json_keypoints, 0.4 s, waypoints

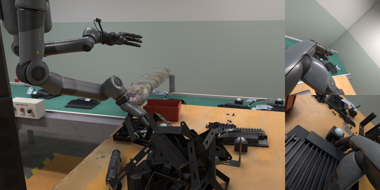R 417 -254 22, -1 0 -100, 67 -75 -1, 96, tips 20 -25 116, 30 110 120, 6 113 122, -19 113 119. L 548 74 361, 47 -87 -16, -87 -48 8, 96, tips 17 13 122, 29 -106 123, 6 -107 125, -18 -107 121. Camera -106 -1465 591, 39 87 -30, 91 -42 -4
{"right": {"points": [417.6, -254.5, 142.3, 378.0, -211.1, 22.7, 455.2, -297.7, 21.9], "thumb": [19.5, -25.4, 115.9], "index": [29.6, 110.2, 119.7], "middle": [5.6, 112.6, 121.9], "ring": [-18.6, 112.7, 118.7]}, "left": {"points": [491.9, 177.9, 380.7, 497.4, 45.7, 365.3, 598.6, 101.8, 356.4], "thumb": [16.8, 12.6, 122.0], "index": [29.1, -106.0, 123.5], "middle": [5.6, -106.9, 124.6], "ring": [-18.0, -107.0, 121.0]}}

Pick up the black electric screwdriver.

{"right": {"points": [418.5, -254.8, 199.2, 379.3, -211.7, 79.3, 456.7, -298.1, 79.1], "thumb": [16.8, -37.0, 106.7], "index": [31.6, 126.2, 108.7], "middle": [5.6, 127.9, 109.4], "ring": [-20.2, 127.0, 106.4]}, "left": {"points": [492.3, 177.3, 380.8, 497.8, 45.0, 365.3, 598.9, 101.1, 356.4]}}
